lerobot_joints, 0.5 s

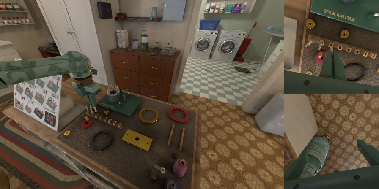R joints 145 76 -108 119 158 -132 93, 401 -363 233, -1 0 -100, 0 -100 0, 110. L joints 132 77 -119 108 128 -105 65, 459 422 112, 1 0 -100, 4 -100 0, 4. Torso joints 222. Base. Camera 196 36 469, 73 33 -60, 41 -91 0
{"right_j1.pos": 144.9, "right_j2.pos": 75.9, "right_j3.pos": -108.5, "right_j4.pos": 119.5, "right_j5.pos": 158.1, "right_j6.pos": -131.8, "right_j7.pos": 92.9, "right_grip.pos": 100, "left_j1.pos": 131.7, "left_j2.pos": 76.9, "left_j3.pos": -118.9, "left_j4.pos": 108.4, "left_j5.pos": 128.3, "left_j6.pos": -104.8, "left_j7.pos": 65.0, "left_grip.pos": 3, "t1.pos": 222.2, "forward.pos": 0.0, "left.pos": 0.0, "turn_left.pos": 0.0}

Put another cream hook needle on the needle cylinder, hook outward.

{"right_j1.pos": 144.9, "right_j2.pos": 75.8, "right_j3.pos": -108.5, "right_j4.pos": 119.4, "right_j5.pos": 158.1, "right_j6.pos": -131.7, "right_j7.pos": 92.8, "right_grip.pos": 100, "left_j1.pos": 133.4, "left_j2.pos": 62.9, "left_j3.pos": -122.9, "left_j4.pos": 93.5, "left_j5.pos": 134.0, "left_j6.pos": -100.8, "left_j7.pos": 94.3, "left_grip.pos": 0, "t1.pos": 222.3, "forward.pos": 0.1, "left.pos": -0.1, "turn_left.pos": 0.0}
